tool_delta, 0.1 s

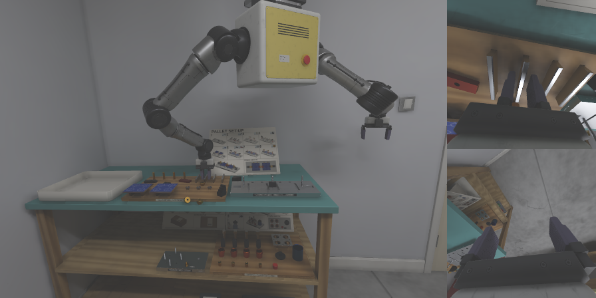R 781 190 1085, 0 100 0, 93 1 -37, 94. L -111 372 1098, 0 100 0, 99 0 -11, 24. Base. Camera 1228, -1 20 98, 100 4 0

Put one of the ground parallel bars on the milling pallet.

R500500500500500500500 L500499501500500500476 B500500500
